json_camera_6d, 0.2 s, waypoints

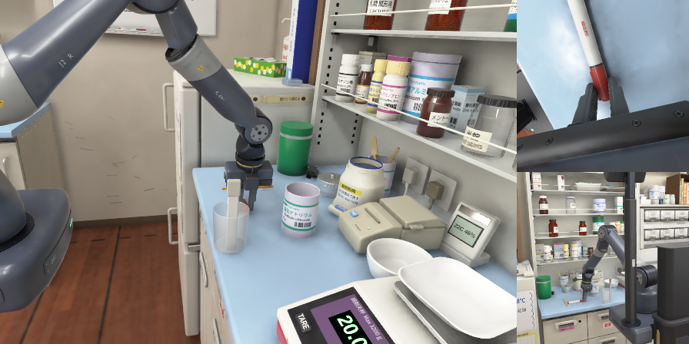R -34 85 869, -10 84 53, 97 -3 24, 18. Camera 425, 6 -92 -38
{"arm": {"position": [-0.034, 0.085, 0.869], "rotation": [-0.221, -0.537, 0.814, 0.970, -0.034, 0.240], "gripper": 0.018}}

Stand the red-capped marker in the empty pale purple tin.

{"arm": {"position": [-0.033, 0.079, 0.867], "rotation": [-0.221, -0.536, 0.815, 0.970, -0.034, 0.241], "gripper": 0.000}}
